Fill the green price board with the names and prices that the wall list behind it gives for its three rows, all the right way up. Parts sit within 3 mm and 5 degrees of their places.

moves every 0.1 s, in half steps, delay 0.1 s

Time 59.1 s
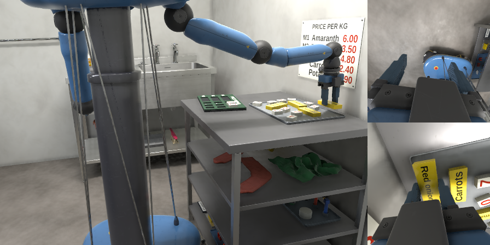C517 R661584576507600501403507477041e578523565 L373609652500600500600500495094e385576577

R500460500e500462500 L500462500e500460500
R500464500e500462500 L500464500e500460500
R500464500e500462500 L500464500e500460500
R500460500e500464500 L500460500e500460500
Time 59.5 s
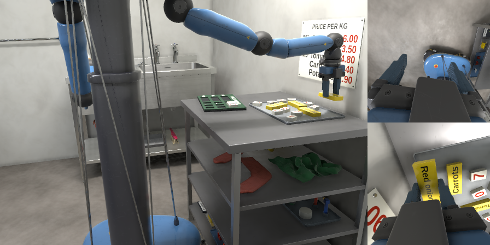C517 R661575576507600501403507477041e578515565 L373601652500600500600500495094e385567577

R500458500e500464500 L500460500e500462500
R500462500e500464500 L500462500e500462500
R500466500e500464500 L500466500e500462498
R500464500e500464498 L500466500e500462498
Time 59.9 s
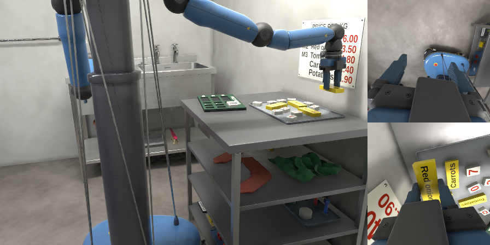C517 R661567576507600501403507477041e578506565 L373592652500600500600500495094e385559577

R500468500e500464498 L500470498e502462498
R500478498e500468498 L500480498e501468496
Re500484498 Le500484498
R500498500 L500498500
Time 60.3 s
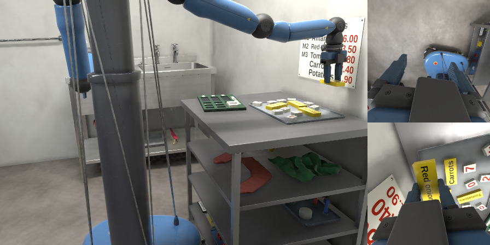C517 R661560576507600501403507477041e578498565 L373586652500600500600500495094e385551577

hold
hold
hold
R493502504500494500500
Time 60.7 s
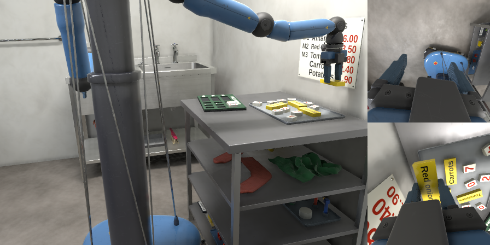C517 R661560576506600501403507477041e578498565 L373586652500600500600500495094e385551577

R482506512500488500500
R458516530500472500500
R433524546500454500500
R413532559500440500500
